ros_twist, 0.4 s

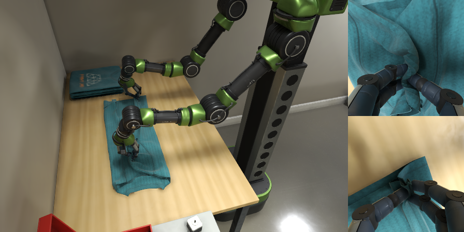R 610 -273 860, -37 -4 -93, -87 37 33, 0, tips 0 -4 143, 12 15 143, -12 9 148. L 703 188 866, -21 -2 -98, 95 -25 -20, 0, tips 0 9 144, 12 -4 146, -12 -3 146. Base. Camera 738 953 1716, -22 -74 -64, -96 28 1

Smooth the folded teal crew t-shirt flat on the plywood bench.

right_twist: {linear: {x: 0.000, y: 0.000, z: 0.003}, angular: {x: 0.00, y: 0.00, z: 0.00}}
right_gripper: {position: 0.000}
right_thumb: {thumb_x: 0.000, thumb_y: 0.000, thumb_z: 0.000}
right_index: {index_x: 0.000, index_y: 0.000, index_z: 0.000}
right_middle: {middle_x: 0.000, middle_y: 0.000, middle_z: 0.000}
left_twist: {linear: {x: -0.003, y: -0.001, z: 0.010}, angular: {x: 0.00, y: 0.00, z: 0.00}}
left_gripper: {position: 0.000}
left_thumb: {thumb_x: 0.000, thumb_y: 0.000, thumb_z: 0.000}
left_index: {index_x: 0.000, index_y: 0.000, index_z: 0.000}
left_middle: {middle_x: 0.000, middle_y: 0.000, middle_z: 0.000}
cmd_vel: {linear: {x: 0.000, y: 0.000}, angular: {z: 0.000}}
